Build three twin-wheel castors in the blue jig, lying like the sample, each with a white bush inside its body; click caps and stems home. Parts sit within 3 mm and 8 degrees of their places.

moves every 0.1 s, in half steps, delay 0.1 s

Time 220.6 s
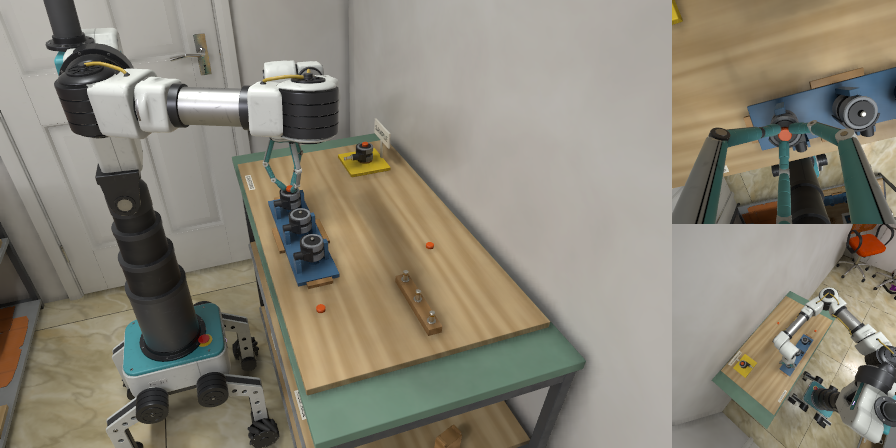C536 R461667529500600500455500411015t500488699i512507699m487508699e482578445

Rt500503499i494497498m505498498
Rt500501500i500500501m500500501
Rt500499500i501500500m499500500
Rt500498500i501501500m499501500
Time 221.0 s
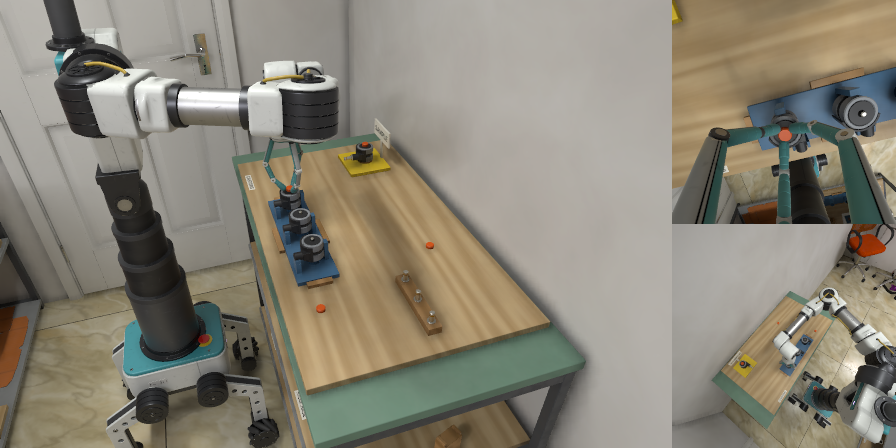C536 R461667529500600500455500411017t500487699i513508700m485509699e482578445

Rt500498499i502501499m499501499
Rt500498500m498501500
Rt500497500
Rm500500501
R496494501t500498500i501500500
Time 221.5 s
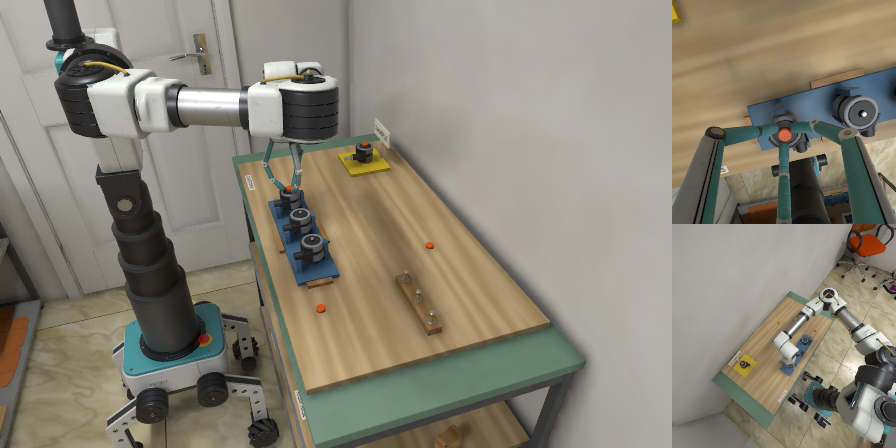C536 R461667529500600500455500411023t500483699i515509699m483510699e482578445

R496488501
R496482501
R496480499
R496482499
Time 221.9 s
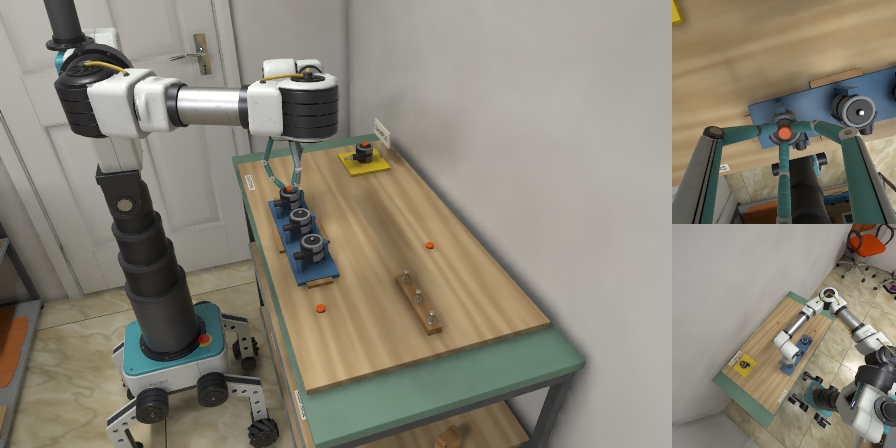C536 R461666529500600500455500411024t500482699i516509699m484509700e482577445

hold
hold
hold
Rt500502500i498499500m503498499
Rt500504500i496498500m505497499
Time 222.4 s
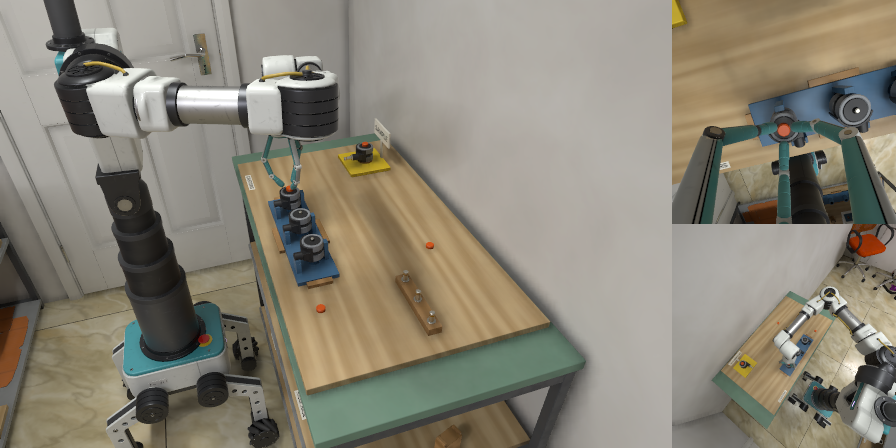C536 R460664528500600500455500411024t500482699i516509699m484509700e482576444

Rm504497500
Rt500504500i496498500m503498500
Rt500504500i496498500m503498500
Rt500504500i496498500m504498500
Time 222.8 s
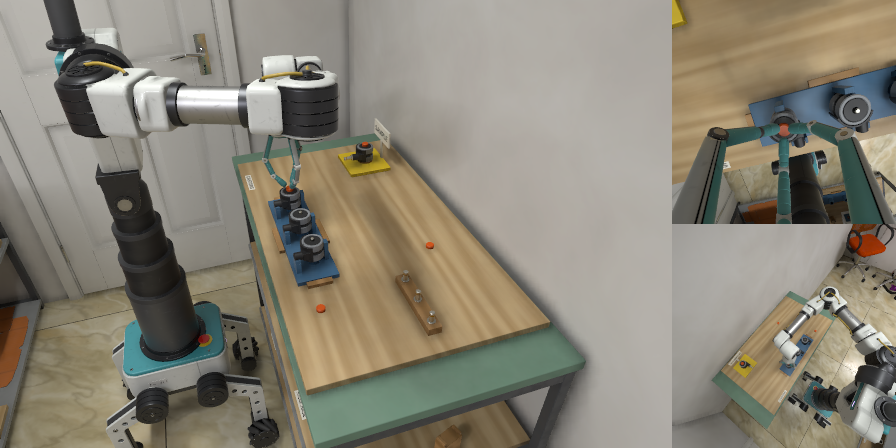C536 R460664528500600500455500411012t500487699i511506699m489506699e482576444

Rt500504500i496498500m504498500
Rt500504500i496498500m504498500
Rt500504500i496498500m504498500
Rt500504500i496498500m504498500
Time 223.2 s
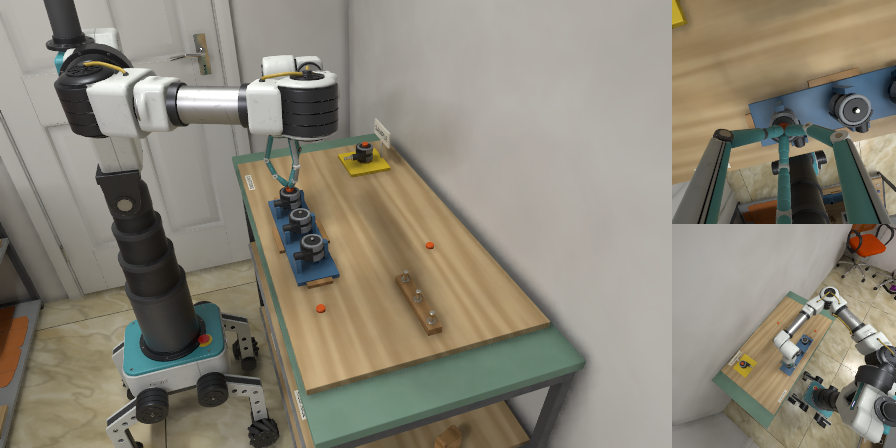C536 R460664528500600500455500411001t500493699i506504699m494503699e482576444

Rt500504500i496498500m504498500
R496502501t500503499i495497498m505497498
R496506501t500505498i493496497m507496497
R498508500i493495497
R498508502i493496497m507496497
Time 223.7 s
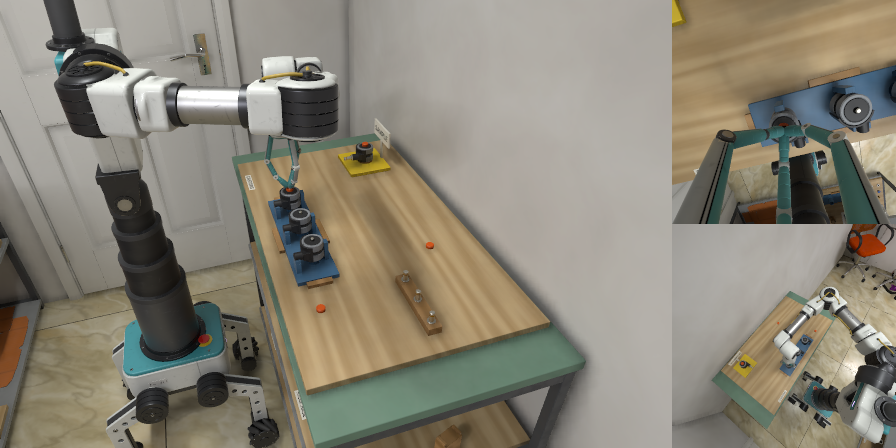C536 R460665528500600500455500411000t500494699i505503700m495503700e482577444

R498510502
R498514502
R498516500t500507498i491495497m509495497
R498520500t500512496i485491494m516491494
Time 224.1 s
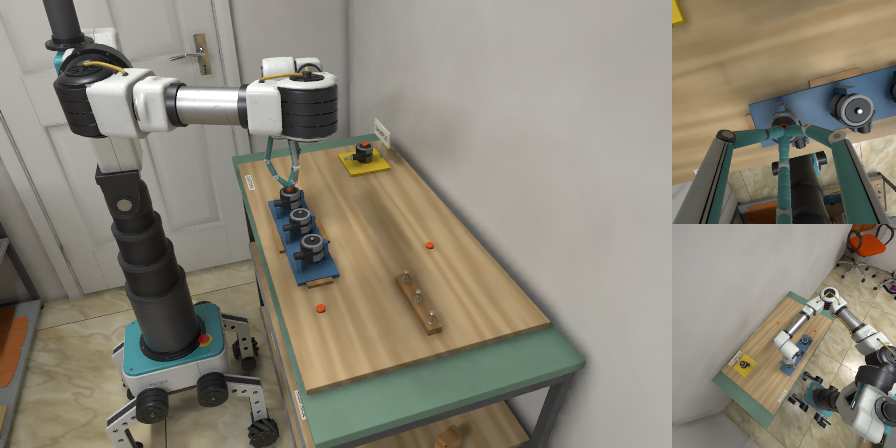C536 R460665529500600500455500411000t500495699i505503699m495503699e482577444

Rt500514495i481489492m519489492
hold
R498512500
R498506498
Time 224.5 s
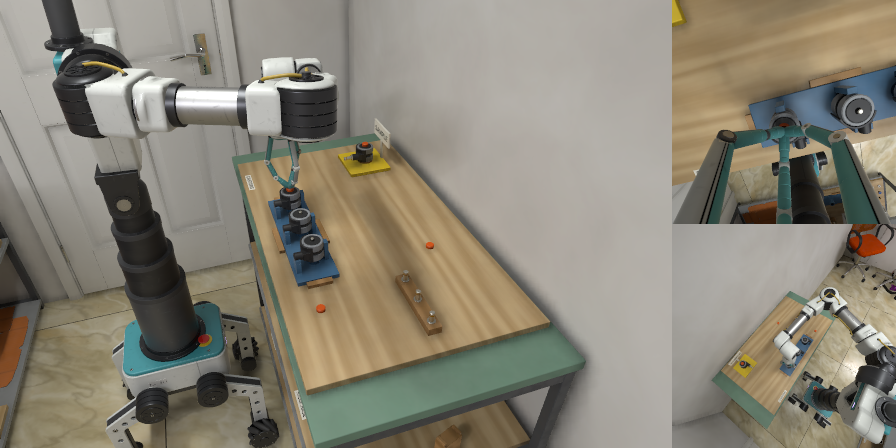C536 R460665529500600500455500411000t500496699i504503699m496503699e482577445

R498500498t500514495
R498494500
R498494500
hold
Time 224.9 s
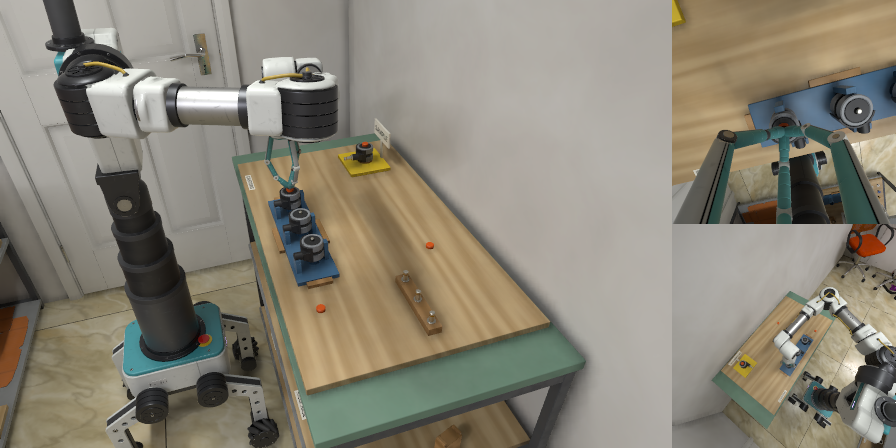C536 R460665528500600500455500411000t500496699i504503700m496503700e482577444

hold
hold
hold
R507484496t500511495i485491492m515491492
R521470491t500499498i497498497m503498497
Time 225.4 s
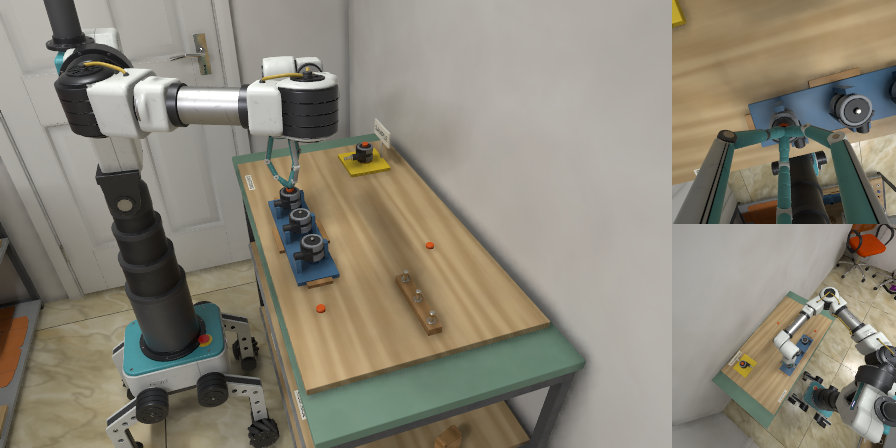C536 R461665528500600500455500411000t500496699i504503700m496503700e482577444

R547464479t500487500i510505499m490506499
R573470467t500483501i515508501m485509501e489482443
R595478456e486486436
R608486451500502500500e484492438
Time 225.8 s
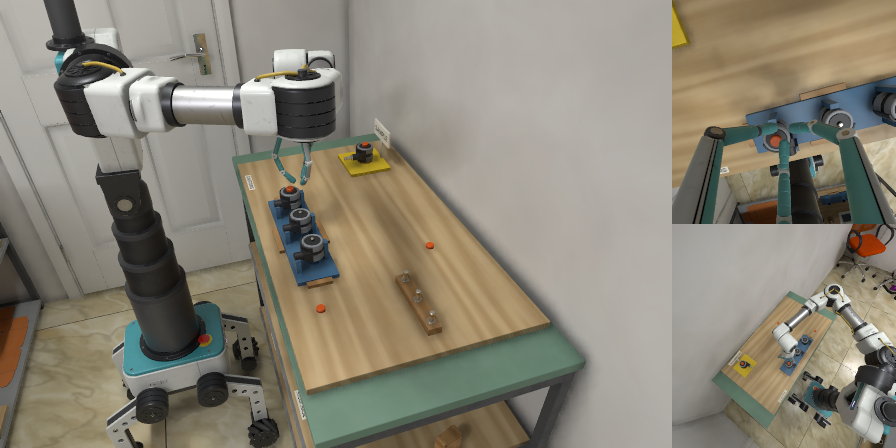C536 R470659524500600500455500411025t500480699i516509699m484509699e481574439

R612492449m498501500
R613498448
R614502450
R612504451
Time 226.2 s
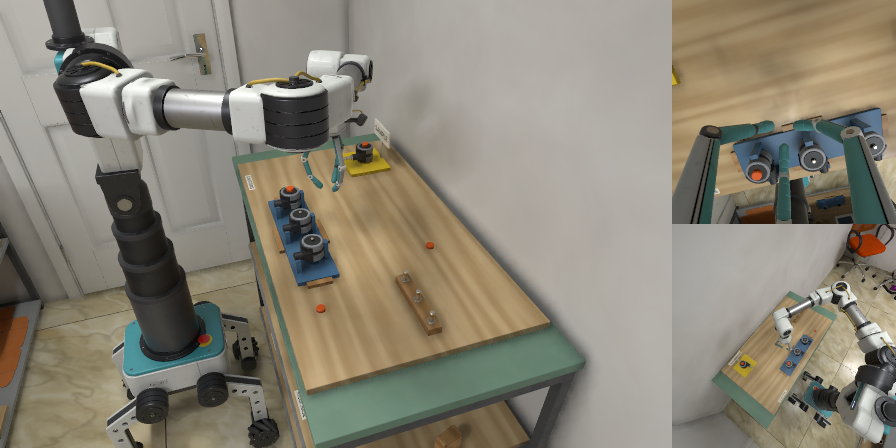C536 R490658515500600500454500411032t500478700i519511700m480511700e478573429

R612508451
R612510449
R612514449
R612518451
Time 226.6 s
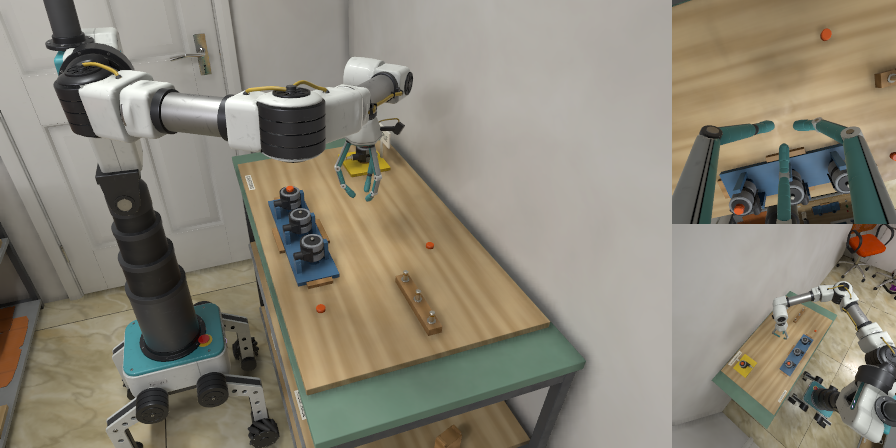C536 R511660506499600500454500411032t500478700i519511700m480511700e477575425

R610522451
R608528451
R608534451
R605542454
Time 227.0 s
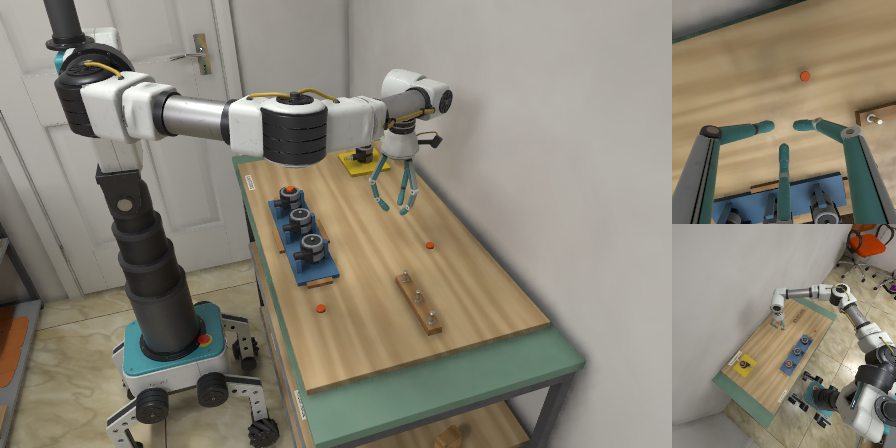C536 R531665497499600500454499411032t500478700i519511700m480511700e478578426

R591554459
R575560467
R547560479
R523550491
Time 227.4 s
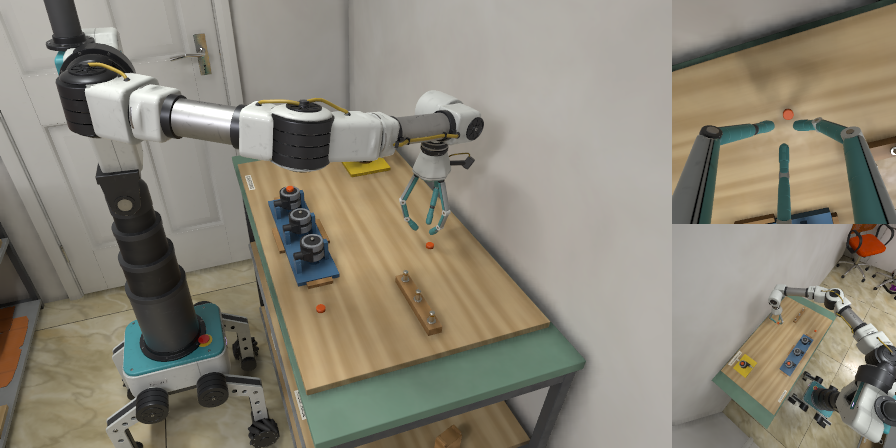C536 R547675490499600500454500411032t500478700i519511700m480511700e479584433

R505532497
hold
hold
hold
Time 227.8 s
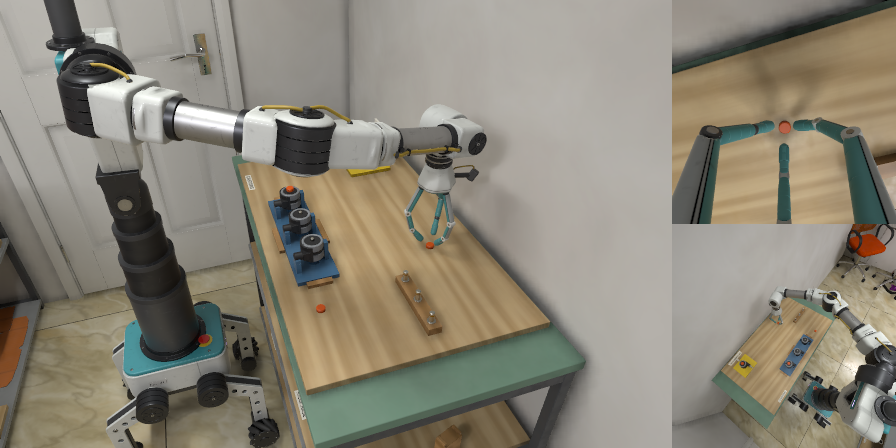C536 R549681489500600500454500411032t500478700i519511700m480511700e480588435

hold
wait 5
R496500501
R496504501
R496508501
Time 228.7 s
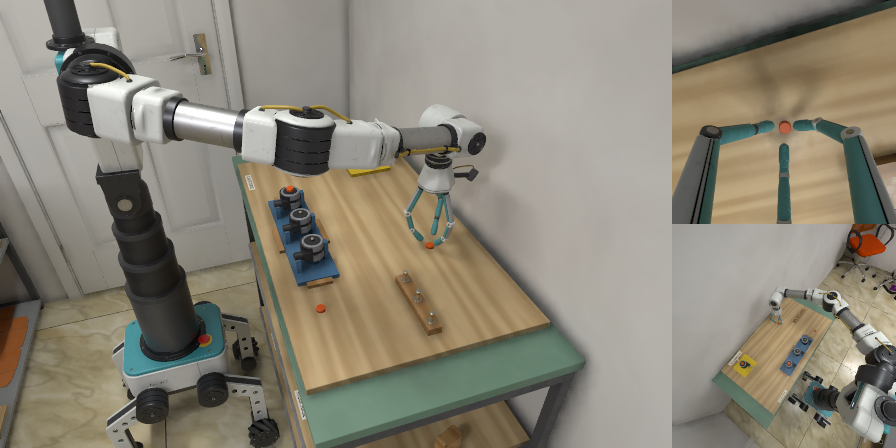C536 R549681489500600500454500411032t500478700i519511700m480511700e480588435

R498508500
R498508500
R498508500
R496508501500498500500
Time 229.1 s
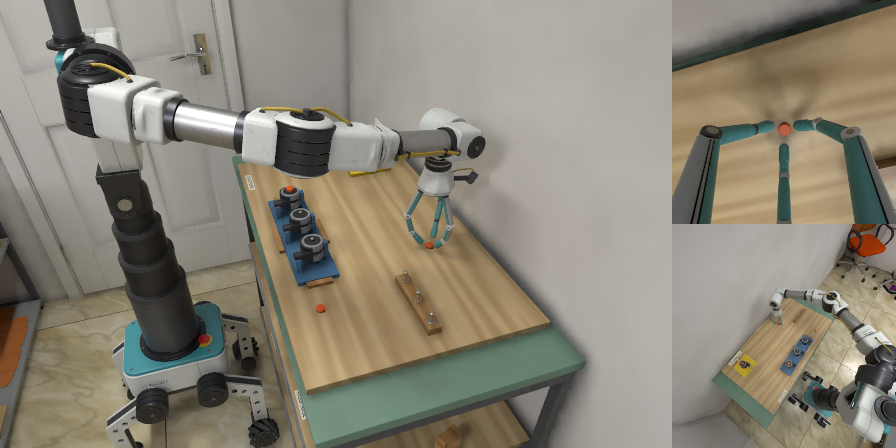C536 R549683489500600500454500411032t500478700i519511700m480511700e480589436

R498508500
R498506500
R498506500
R496506501
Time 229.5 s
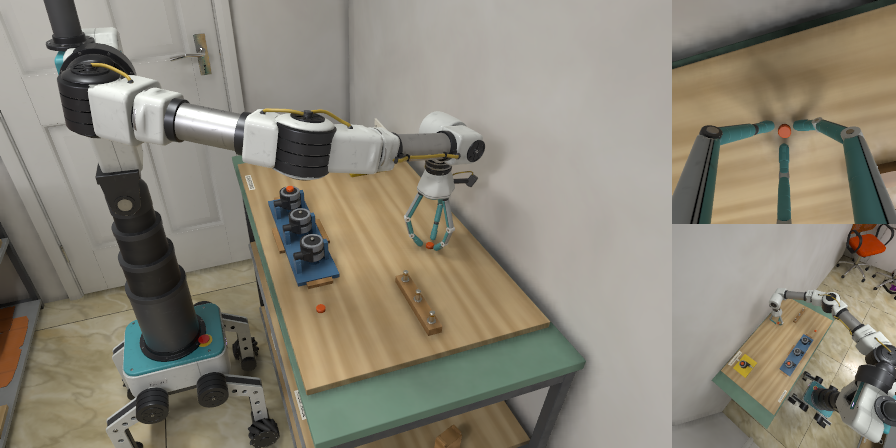C536 R549685489500600500455500411032t500478700i519511700m480511700e480590436

R496508501
R498508500
R498506500
R496496501i501501500
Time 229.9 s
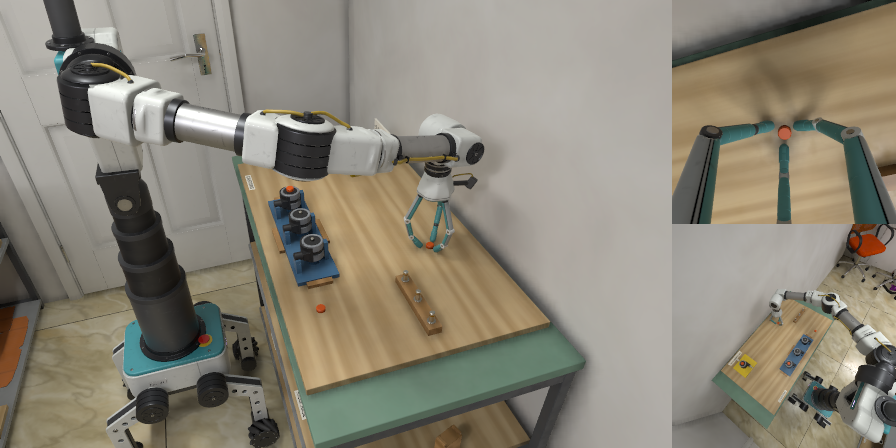C536 R549686489500600500455500411032t500478700i519511700m480512700e480591436

hold
Rm501499500
hold
R498496500
hold
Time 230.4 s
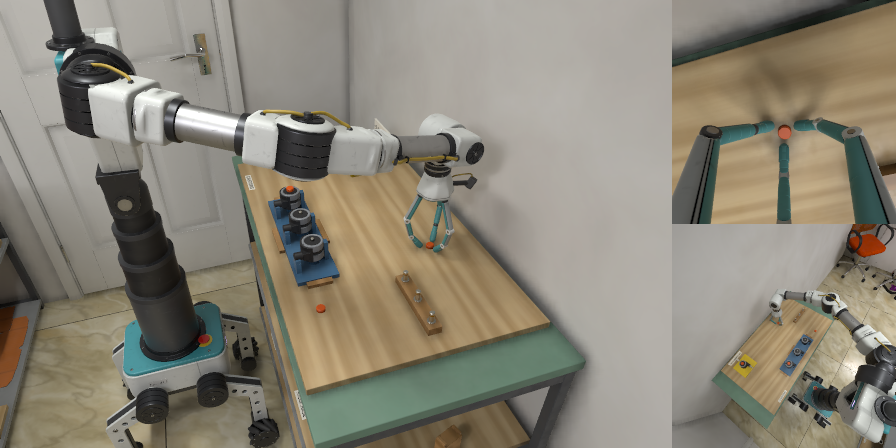C536 R549686488500600500455500411032t500478700i520511700m481511699e480591436

Rt500505500i496497500m504498500
hold
Rt500505500i496497500m504498500
Rt500505500i495498500m504498500
Rt500505500i495498500m504498500
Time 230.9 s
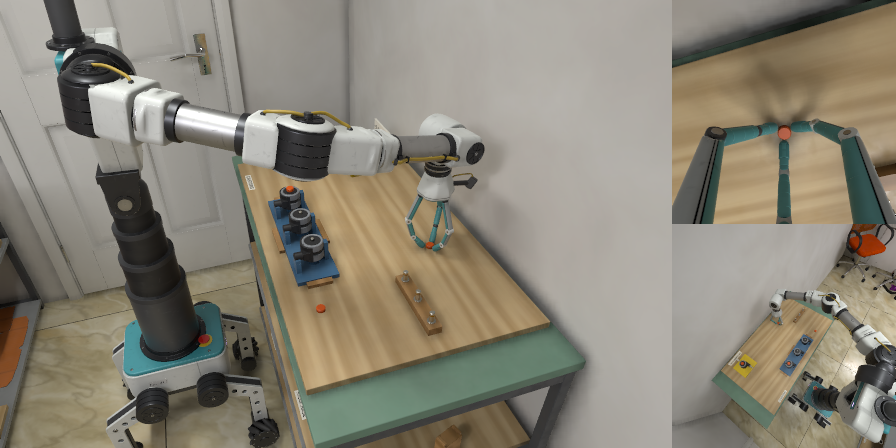C536 R549686488500600500455500411021t500484700i515508700m486508699e480591436

Rt500505500i495498500m504497500
Rt500503499i496497499m504498499
Rt500506497i491494496m509495496
Rt500508497i489493495m511494495
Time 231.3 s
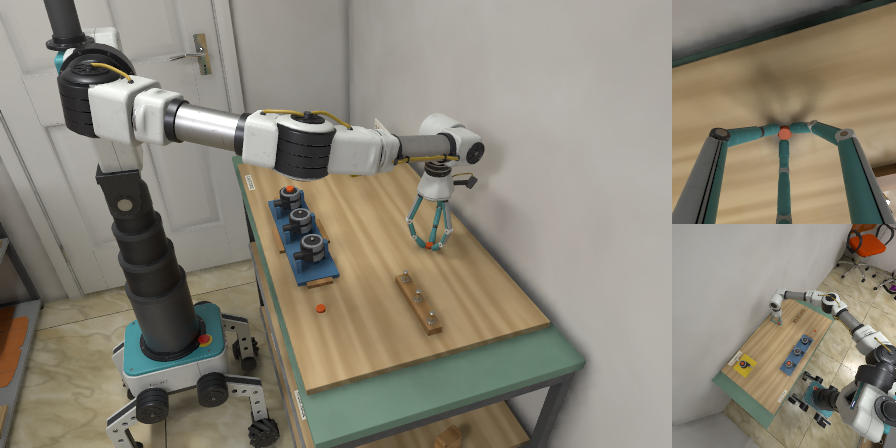C536 R549686489500600500455500411016t500487700i513508700m487508700e480590436

hold
Ri489495496
hold
hold
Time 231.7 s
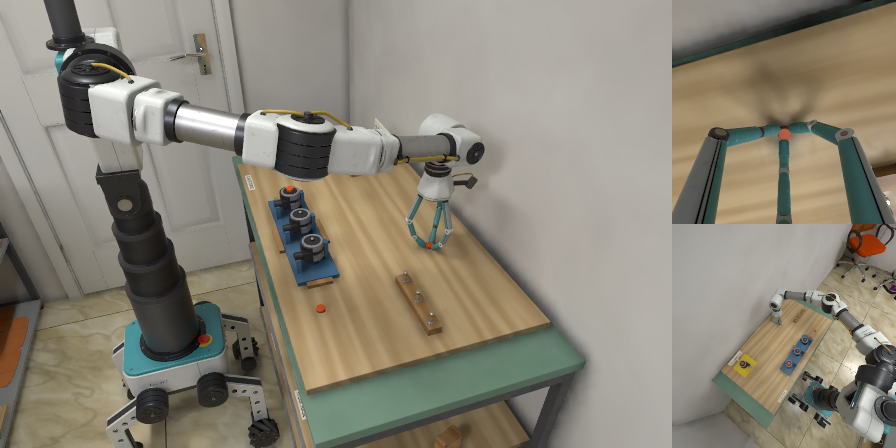C536 R549686488500600500455500411015t500487699i513507699m488507699e480591436

R496478501
R494458501
R479430505
R459418507
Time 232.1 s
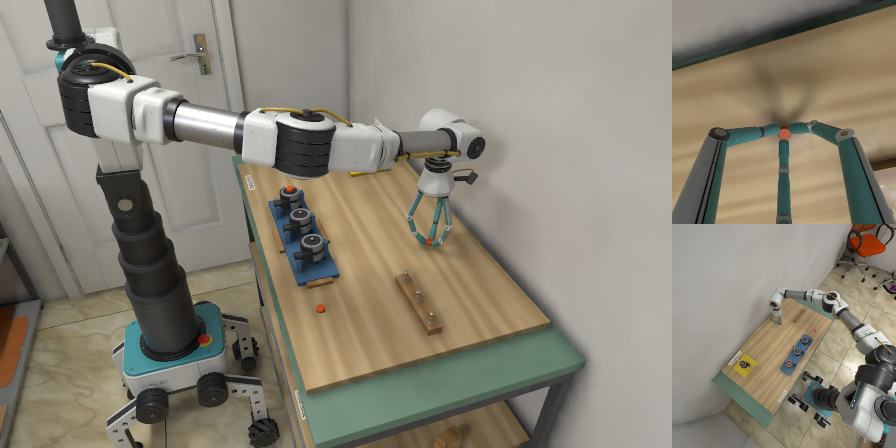C536 R549682488500600500455500411015t500487699i512507699m487507699e480589435

R431414511
R409422514
R391434518
R385444519
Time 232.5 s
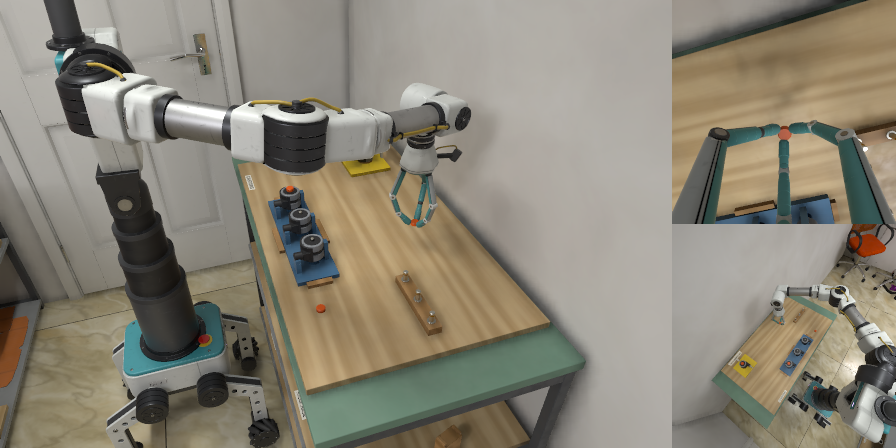C536 R537667490501600500455500411015t500487699i512507699m487507699e478582426

R379456519
R377464519
R373472520
R374476522e485486470
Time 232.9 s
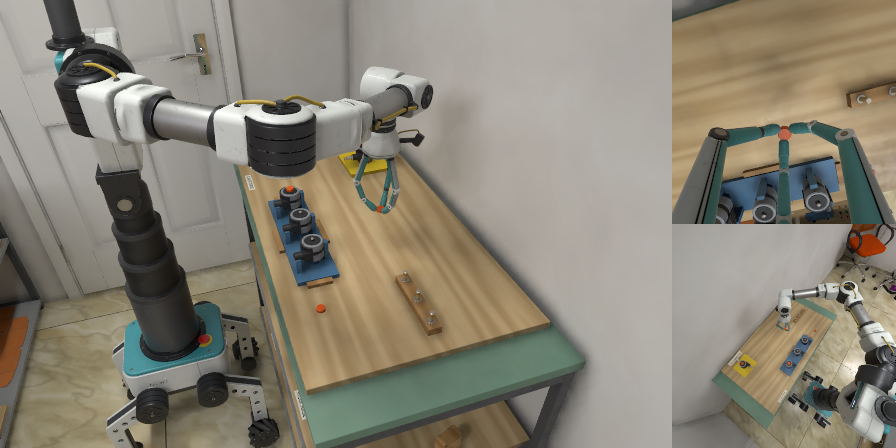C536 R516660494501600500455500411015t500487699i512507699m487507699e474577417

R372482522
R371486520t500507498m511496496
R371494520
R373500520
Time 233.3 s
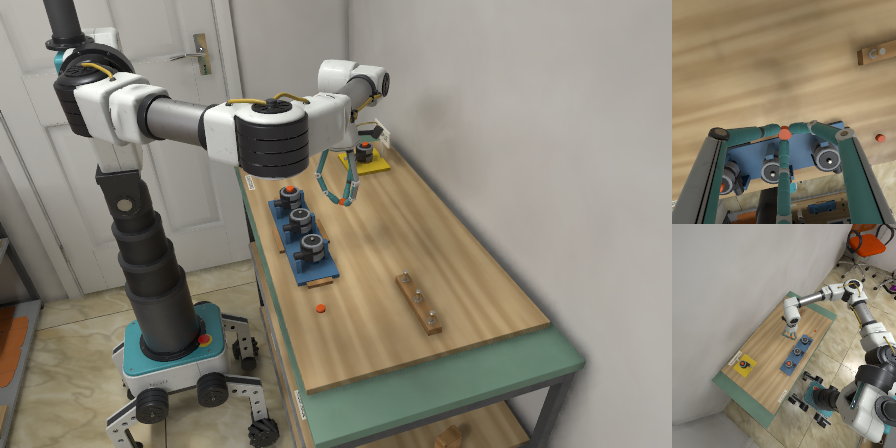C536 R493657497501600500455500411015t500487699i512507699m488508699e471575412

R382510520500502502500
R395520517e503504503
R423530513e503508503
R453534508e502514508
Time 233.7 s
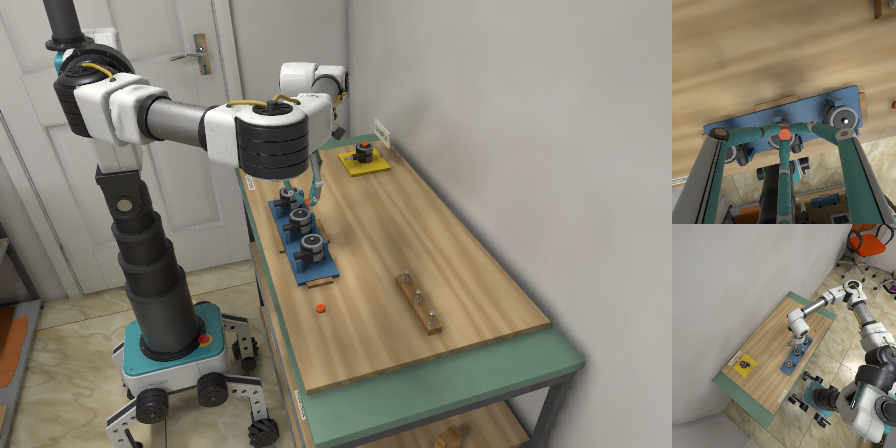C536 R473660500501600500454500411015t500487699i513507699m488508699e472576412

R477524505
hold
R496502501
hold
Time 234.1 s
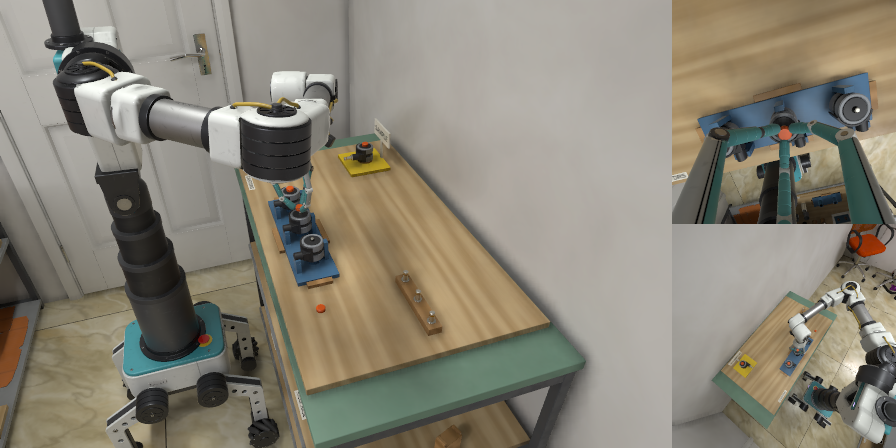C536 R469664501500600500454500411015t500487699i513507699m488508699e472578414

hold
hold
hold
R498500500
hold
hold
R498498502
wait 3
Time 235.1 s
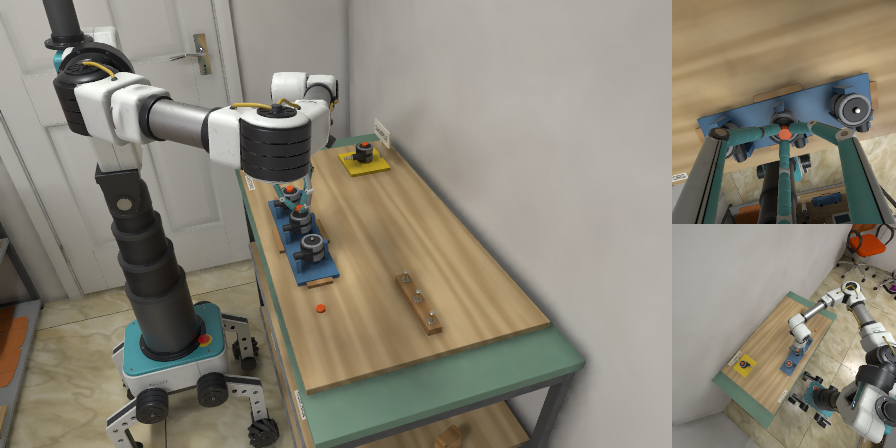C536 R469664501500600500454500411015t500487699i513507699m488508699e472578413

R498498502
R497500505498498498500
R497504505
R497506503t500506498i488495496m511494496
R498508500500500500500
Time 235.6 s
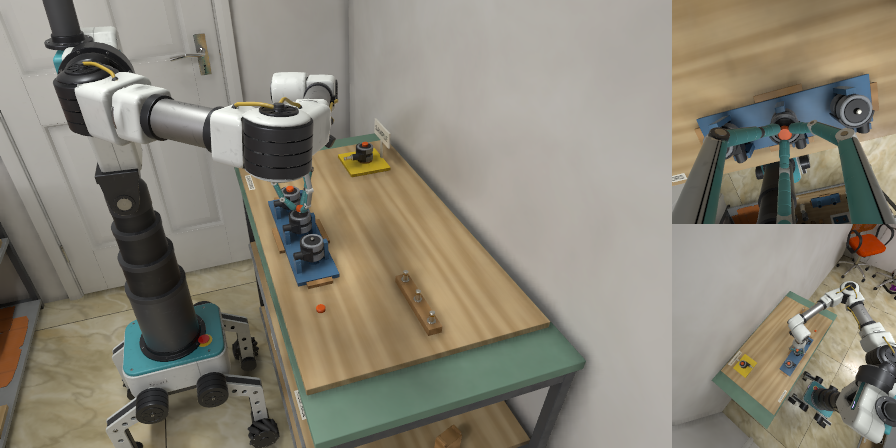C536 R470665501501600499455500411015t500487699i513507699m488508699e473578415

R498508500
R498508500
R498506500
R496504501
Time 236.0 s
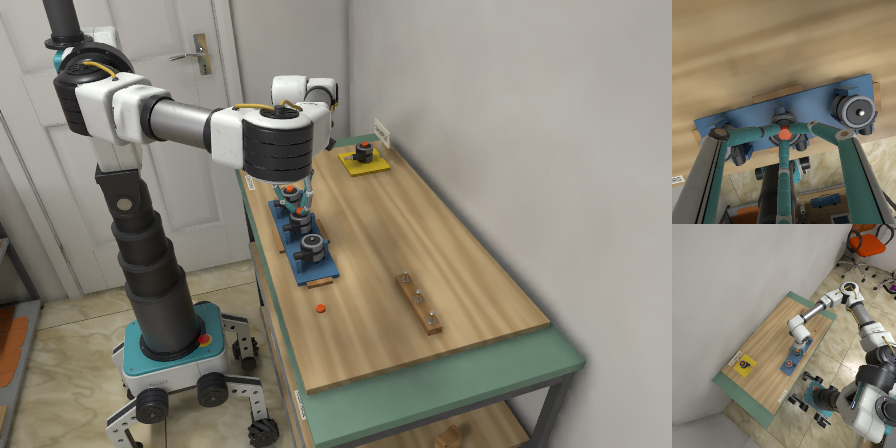C536 R470667501500600500455500411015t500487699i512508699m487507699e473579414

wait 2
R498498502
hold
Rt500505499i492496497m508497498
Rt500501499i497498499m503499499
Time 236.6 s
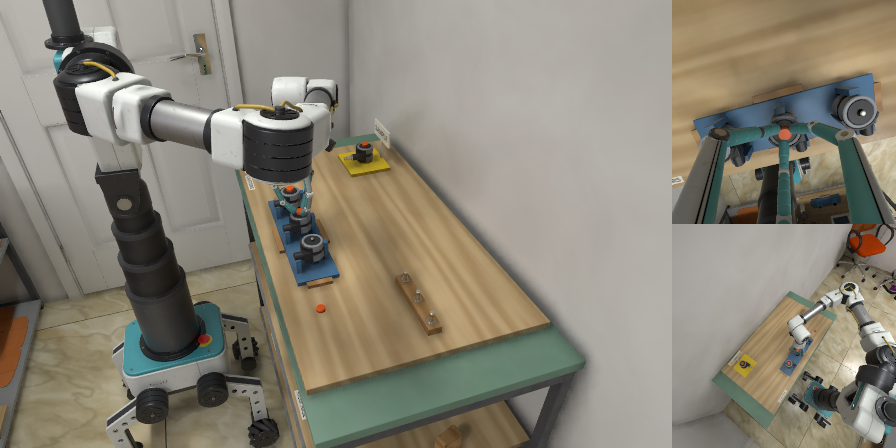C536 R469667501500600500455500411015t500487699i512508699m487507699e473579415

Rt500499500i501500500m499500500
Rt500499500i501501500m499500500
Rt500498500i501501500m499501500
Rt500497500i502501500m498501500
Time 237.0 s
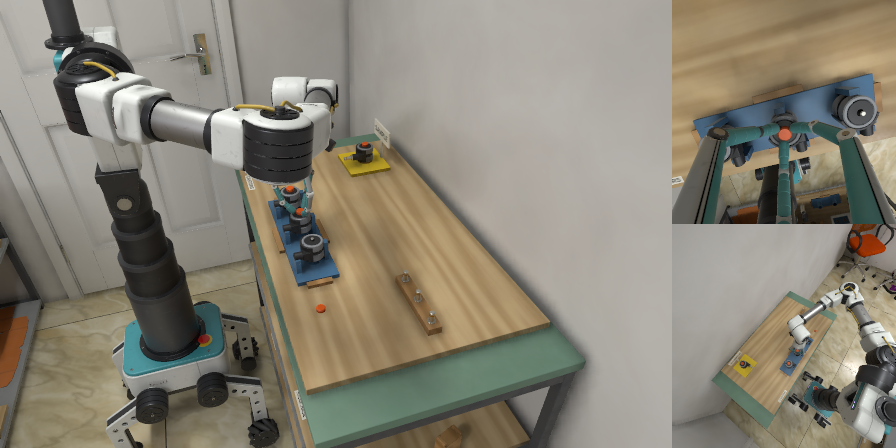C536 R470667501500600500455500411019t500486699i514509700m486508700e473579415

hold
Rt500498500
hold
R496492501
R496486501
R496482499
R496482499
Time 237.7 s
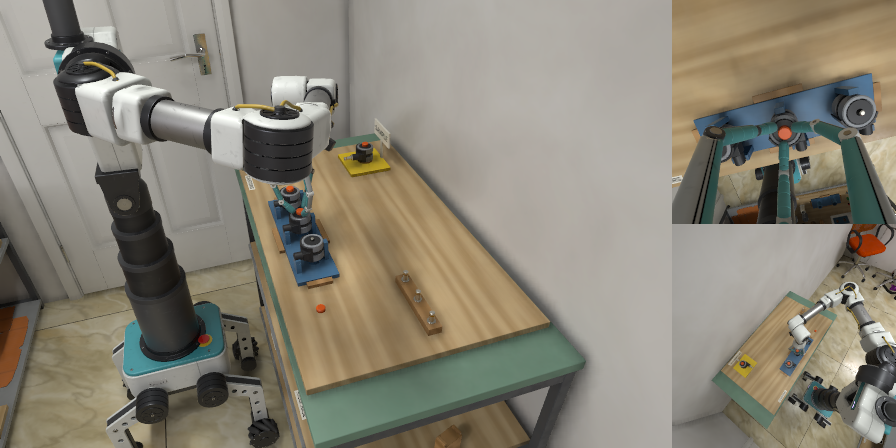C536 R469666501500600500455500411024t500482699i516510700m484509700e473579414

R498486500
R498492500
hold
hold
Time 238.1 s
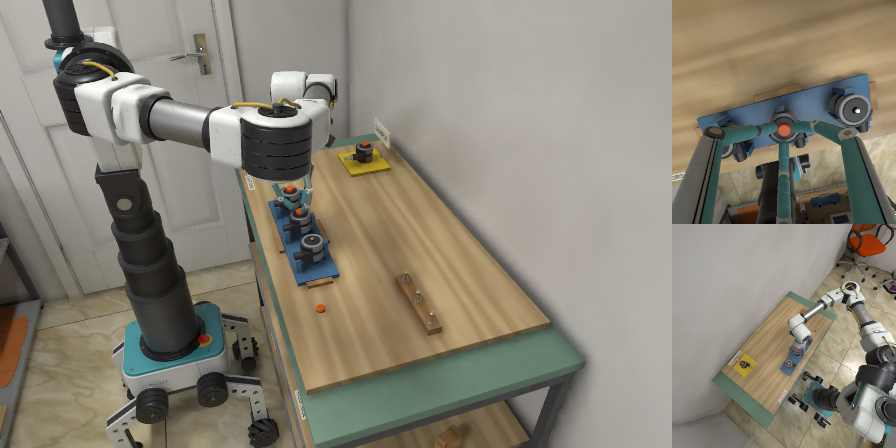C536 R469664501500600500455500411024t500482699i516510700m484509700e472578414

Rt500504500i495497500m505498500
hold
Rt500504501i495497500m505497500
Rt500504501i495497500m504497500
Rt500505500i495497500m504497500
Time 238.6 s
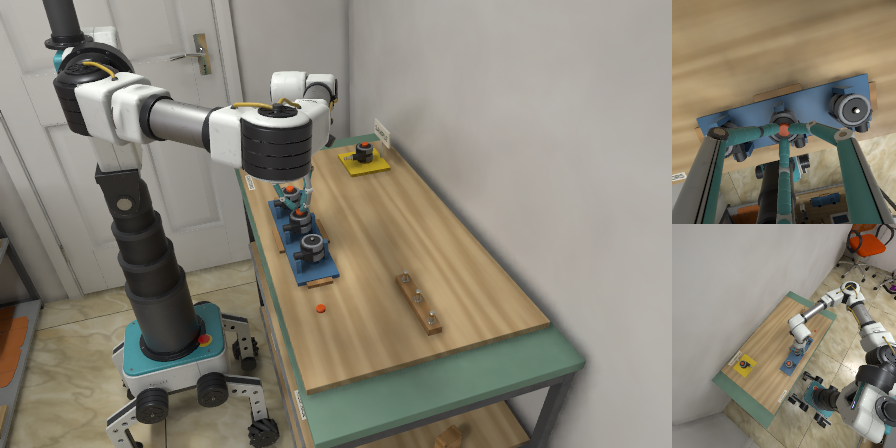C536 R469664501500600500455500411013t500486699i511507700m489507700e472578414

Rt500506500i495497500m505497500
Rt500506500i495497500m505497500
Rt500506500i496497500m505497500
Rt500505498i494496498m505497498
